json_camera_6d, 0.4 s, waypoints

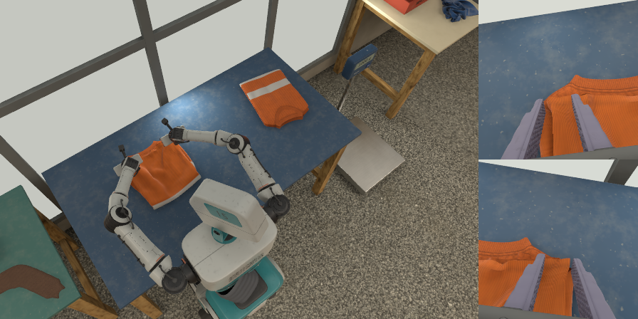R -372 -114 1934, -38 0 93, 79 -53 32, 41. L -569 26 1849, -37 0 93, 79 -53 31, 41. Base. Camera 1684, 3 -49 -87
{"right": {"position": [-0.372, -0.114, 1.934], "rotation": [-0.488, -0.851, -0.196, 0.788, -0.526, 0.320], "gripper": 0.041}, "left": {"position": [-0.569, 0.026, 1.849], "rotation": [-0.490, -0.850, -0.194, 0.789, -0.527, 0.315], "gripper": 0.041}, "base": [0.000, 0.000, 0.000]}

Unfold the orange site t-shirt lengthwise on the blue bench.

{"right": {"position": [-0.372, -0.105, 1.951], "rotation": [-0.487, -0.851, -0.196, 0.788, -0.525, 0.321], "gripper": 0.041}, "left": {"position": [-0.570, 0.035, 1.867], "rotation": [-0.490, -0.850, -0.194, 0.790, -0.527, 0.314], "gripper": 0.041}, "base": [0.000, 0.000, 0.000]}
